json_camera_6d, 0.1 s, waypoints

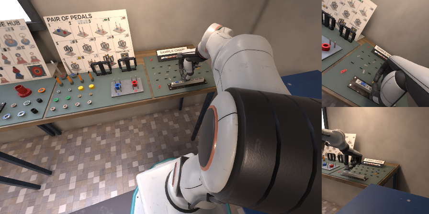R 119 -162 717, -5 61 79, -22 -78 58, 0, tips 24 54 155, 27 77 157, 9 61 99, -13 57 88, -29 55 80. Base. Camera 510, -1 -62 -78
{"arm": {"position": [0.119, -0.162, 0.717], "rotation": [-0.975, 0.145, -0.168, -0.217, -0.782, 0.584], "gripper": 0.000, "thumb": [0.024, 0.054, 0.155], "index": [0.027, 0.077, 0.157], "middle": [0.009, 0.061, 0.099], "ring": [-0.013, 0.057, 0.088], "little": [-0.029, 0.055, 0.080]}, "base": [0.000, 0.000, 0.000]}

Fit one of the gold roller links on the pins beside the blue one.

{"arm": {"position": [0.115, -0.151, 0.718], "rotation": [-0.975, 0.145, -0.169, -0.217, -0.783, 0.584], "gripper": 0.000, "thumb": [0.025, 0.059, 0.153], "index": [0.027, 0.073, 0.155], "middle": [0.009, 0.061, 0.099], "ring": [-0.014, 0.057, 0.088], "little": [-0.029, 0.056, 0.080]}, "base": [0.000, 0.000, 0.000]}
